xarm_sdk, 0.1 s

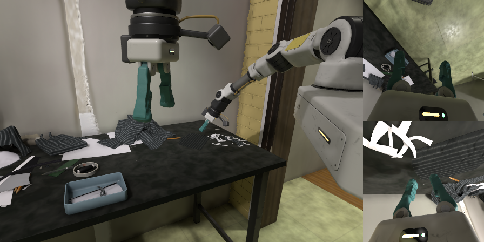R 479 -575 46, 49 -3 -87, 6 100 0, 26. L 401 153 330, 0 0 -100, 0 100 0, 72. Camera 270 434 405, 29 -91 -30, -95 -31 2
right.set_servo_cartesian([479.4, -575.5, 46.2, 180.0, 29.2, 176.4])
right.set_gripper_position(312)
left.set_servo_cartesian([400.6, 152.6, 330.5, 179.9, -0.1, -180.0])
left.set_gripper_position(850)

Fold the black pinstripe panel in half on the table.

right.set_servo_cartesian([480.3, -573.4, 45.7, 180.0, 29.2, 176.4])
left.set_servo_cartesian([400.6, 152.9, 330.5, 179.9, -0.1, -180.0])
